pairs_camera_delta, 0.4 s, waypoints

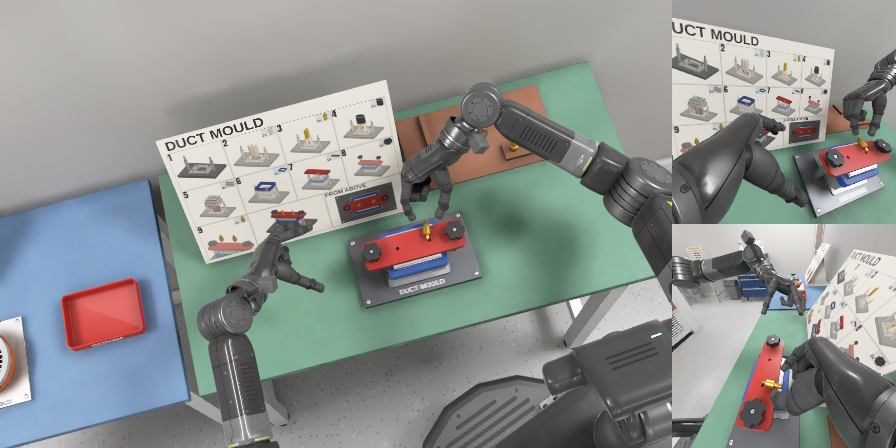R 162 -20 1598, 8 87 49, -100 7 4, 19, tips 15 23 124, 15 71 126, 7 43 74, -10 40 66, -21 39 59. L -46 60 1585, 78 3 62, 24 90 -35, 96, tips 15 11 123, 24 -102 125, 6 -105 125, -10 -40 66, -21 -39 59. Base. Camera 1641, -10 -34 -94

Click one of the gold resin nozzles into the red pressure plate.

R: position x=+2 y=+19 z=+12 rotation rx=+0.1 ry=+0.4 rz=-0.1 grip=+1 thumb thumb_x=+0 thumb_y=+0 thumb_z=+0 index index_x=+0 index_y=+0 index_z=+0 middle middle_x=+0 middle_y=+0 middle_z=-1 ring ring_x=+0 ring_y=+0 ring_z=+0 little little_x=+0 little_y=+0 little_z=+0 | L: position x=+0 y=+0 z=+0 rotation rx=+0.0 ry=-0.1 rz=+0.0 grip=-1 thumb thumb_x=+0 thumb_y=+0 thumb_z=+1 index index_x=-1 index_y=-1 index_z=-1 ring ring_x=+0 ring_y=+0 ring_z=+0 little little_x=+0 little_y=+0 little_z=+0 | base forward=+0 left=+0 turn_left=+0.0
